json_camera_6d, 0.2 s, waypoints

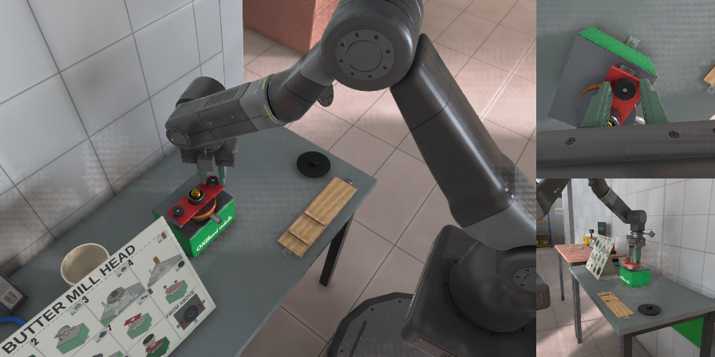R -124 0 919, -3 62 78, 100 9 -3, 31. Base. Camera 868, 3 -62 -78
{"arm": {"position": [-0.124, 0.000, 0.919], "rotation": [0.089, -0.778, 0.622, 0.996, 0.087, -0.034], "gripper": 0.031}, "base": [0.000, 0.000, 0.000]}

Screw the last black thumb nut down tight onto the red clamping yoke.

{"arm": {"position": [-0.125, 0.000, 0.919], "rotation": [0.092, -0.778, 0.622, 0.995, 0.089, -0.036], "gripper": 0.000}, "base": [0.000, 0.000, 0.000]}
